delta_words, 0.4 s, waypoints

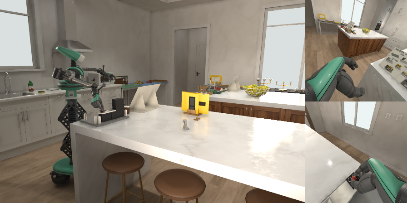R -424 389 1718, 49 87 -10, -20 0 -98, 4, tips 16 33 124, 16 59 125, 7 45 63, -10 43 56, -22 41 51. L -515 231 2732, 50 65 -58, -76 0 -65, 64, tips 15 -7 124, 24 -86 125, 6 -86 125, -10 -40 66, -22 -40 59. Base. Camera 519, 0 19 98, 100 0 0

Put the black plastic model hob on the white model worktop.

R left 2 down 2 away 2 tipnear 1 ccw 1 tipleft 1 close 4t501510497i501491497m500500500r500499500l500500500 L right 0 open 1t500500500i500500500m500500500r500500500l500500499
